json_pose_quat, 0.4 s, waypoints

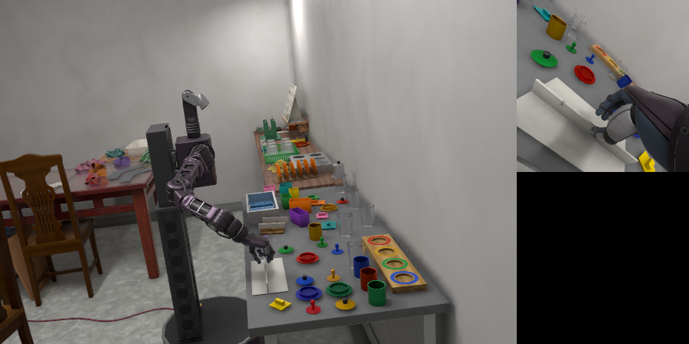R 236 -667 62, 11 -1 -99, 99 -9 11, 19, tips 13 24 104, 20 55 105, 5 55 105, -9 34 55, -18 33 50. Base. Camera 106 -2100 752, 10 96 -25, 98 -13 -11
{"arm": {"position": [0.236, -0.667, 0.062], "rotation": [0.042, 0.739, 0.672, 0.039], "gripper": 0.019, "thumb": [0.013, 0.024, 0.104], "index": [0.020, 0.055, 0.105], "middle": [0.005, 0.055, 0.105], "ring": [-0.009, 0.034, 0.055], "little": [-0.018, 0.033, 0.050]}, "base": [0.000, 0.000, 0.000]}

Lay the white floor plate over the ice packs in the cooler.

{"arm": {"position": [0.239, -0.667, 0.045], "gripper": 0.017, "thumb": [0.013, 0.026, 0.104], "index": [0.020, 0.053, 0.105], "middle": [0.005, 0.053, 0.105], "little": [-0.017, 0.033, 0.049]}}
